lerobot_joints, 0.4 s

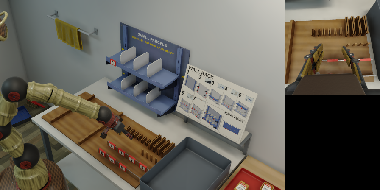R joints 12 -22 42 105 36 33 -63, 555 -15 160, 49 23 -84, 41 -91 -1, 61. Torso joints 62. Camera 93 -1260 1425, 33 73 -60, 91 -41 1
{"j1.pos": 11.7, "j2.pos": -21.6, "j3.pos": 41.5, "j4.pos": 105.0, "j5.pos": 36.4, "j6.pos": 33.4, "j7.pos": -63.0, "grip.pos": 46, "t1.pos": 62.5}

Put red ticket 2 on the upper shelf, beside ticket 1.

{"j1.pos": 22.4, "j2.pos": -19.9, "j3.pos": 47.8, "j4.pos": 102.2, "j5.pos": 43.6, "j6.pos": 34.5, "j7.pos": -79.9, "grip.pos": 46, "t1.pos": 62.4}
